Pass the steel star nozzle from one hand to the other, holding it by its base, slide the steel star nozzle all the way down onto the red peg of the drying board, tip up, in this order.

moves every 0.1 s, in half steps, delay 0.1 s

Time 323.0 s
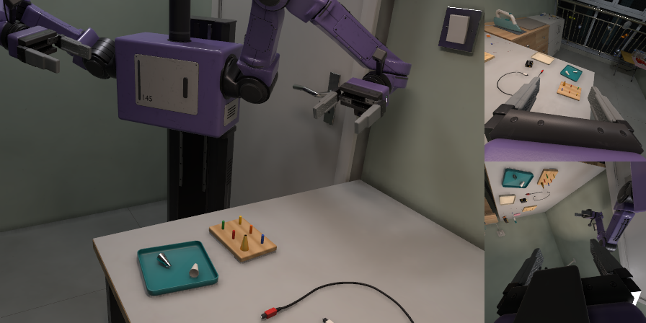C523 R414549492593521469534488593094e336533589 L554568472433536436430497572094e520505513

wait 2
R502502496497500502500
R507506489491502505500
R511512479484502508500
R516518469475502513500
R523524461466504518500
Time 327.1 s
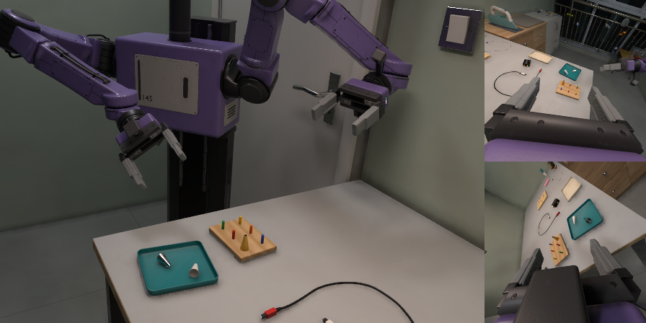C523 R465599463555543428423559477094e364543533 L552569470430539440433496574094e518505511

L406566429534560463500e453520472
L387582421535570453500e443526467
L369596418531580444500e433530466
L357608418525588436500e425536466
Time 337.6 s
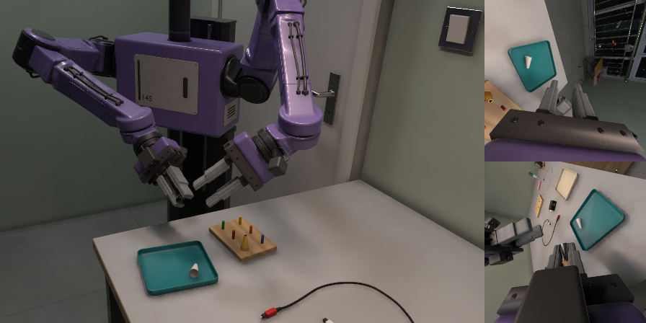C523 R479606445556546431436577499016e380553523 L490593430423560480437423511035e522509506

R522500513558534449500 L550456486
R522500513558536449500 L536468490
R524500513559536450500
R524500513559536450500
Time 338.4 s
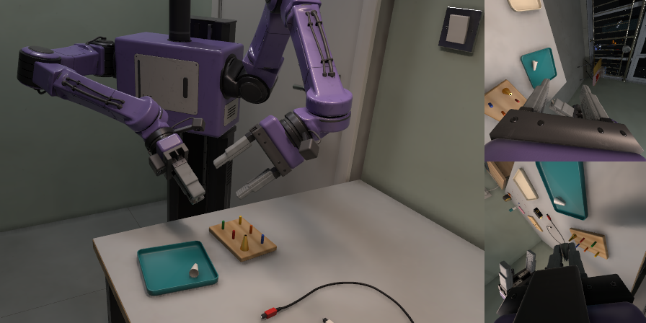C523 R487606450559556442497573568016e382564521 L499585428423560480437423511060e527508508

R523500514560542457500
R523500514560544459500 L500500500
R522500513560546459500
R522500513557544463500
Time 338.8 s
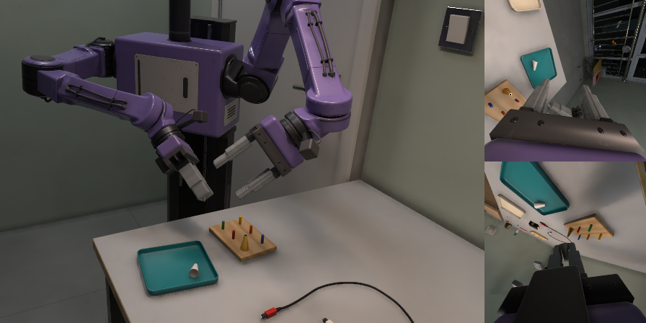C523 R490606452560561447529545584016e384568521 L499585428423560480437423511060e527508508

R522500513554542465500
R520506509548538471500
R522514505541534475500
R522524501531526481500
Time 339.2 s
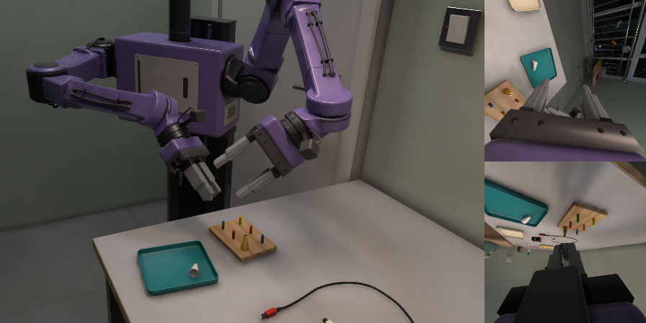C523 R493607453560564451551517584016e387571520 L499585428423560480437423511060e527508508

R519532496519518489500
R513528494
R509520495503504498500
R503510498
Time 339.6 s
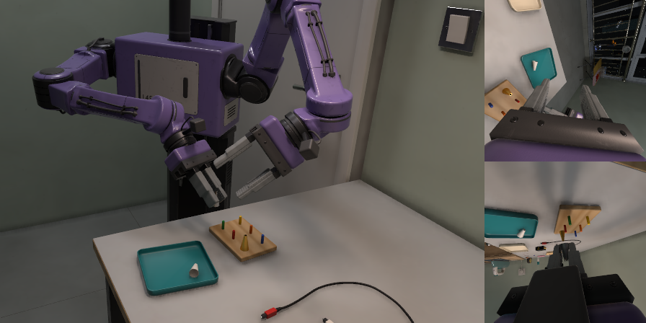C523 R496611453559566453561501579016e390574520 L499585428423560480437423511060e527508508

hold
hold
hold
R512506493
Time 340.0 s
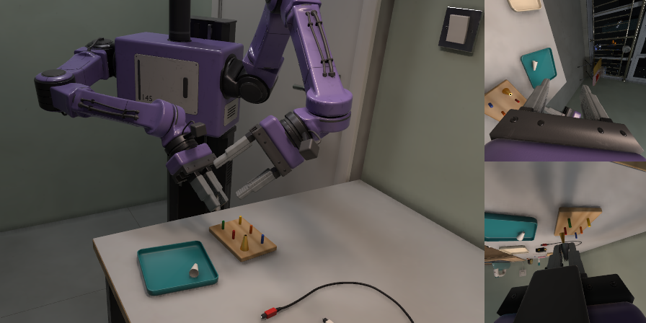C523 R497612453559566453562500579016e391575520 L499585428423560480437423511060e527508508

R525510483
R542518472502500499500
R549524466
R548534467
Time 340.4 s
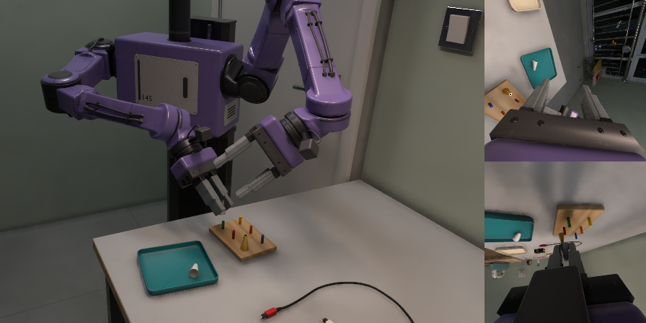C523 R501614450559566454561500579016e395575519 L499585428423560480437423511060e527508508

R538544475
R523548484
R512548493
R502540496
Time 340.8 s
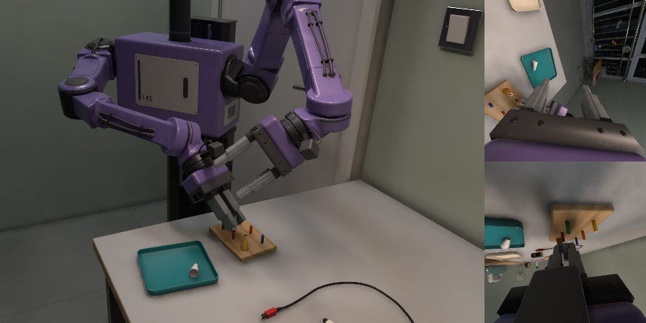C523 R506620446559566454562499579016e405579520 L499585428423560480437423511060e527508508

R500532500
R500520500
hold
hold
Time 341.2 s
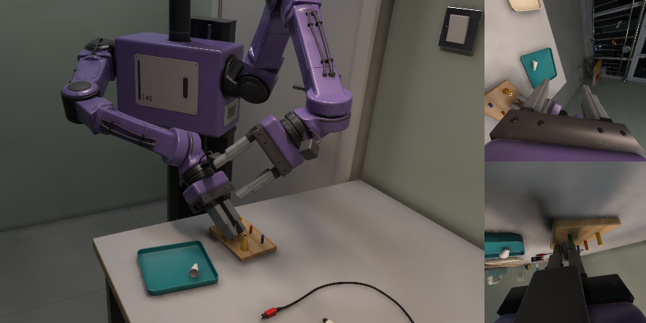C523 R507625446559566454562500579016e406581521 L499585428423560480437423511060e527508508

hold
R500502500500500500512
hold
hold
hold
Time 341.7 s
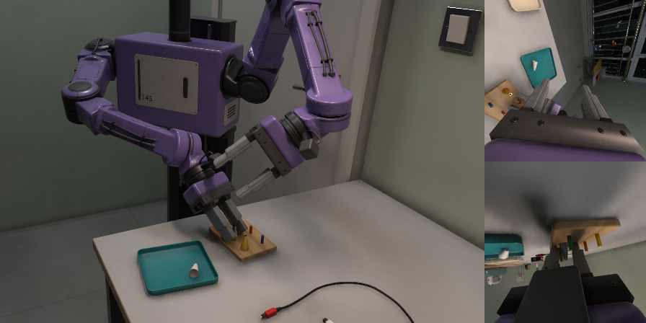C523 R507625446559566454562500579028e407582521 L499585428423560480437423511060e527508508

R498498501
R493484504
R488466507
R479440515e460480496
R469424526e443466495
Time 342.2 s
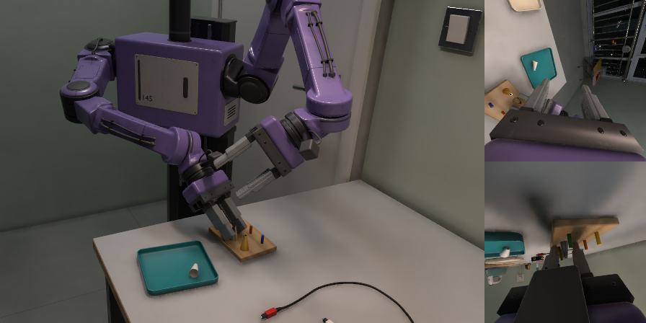C523 R506624446559566454562500579028e405581520 L499585428422560480437423511060e527508508

R455412534e430462496
R448408541500500500532e422452498
R446412542e425458503
R450422542e433458505 Le495500499
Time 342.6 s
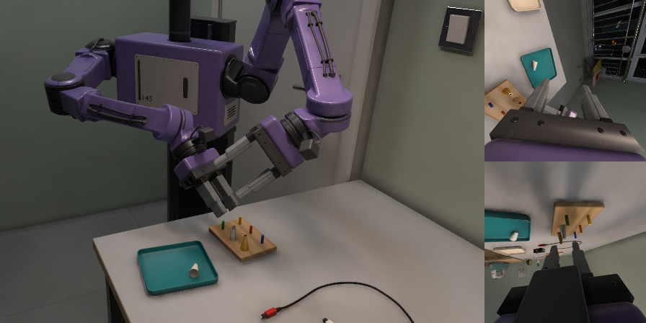C523 R499610451559566453562500579043e393574520 L499585428422560480437423511060e527508508

R458434535
R466448530
R478464518
R488480512
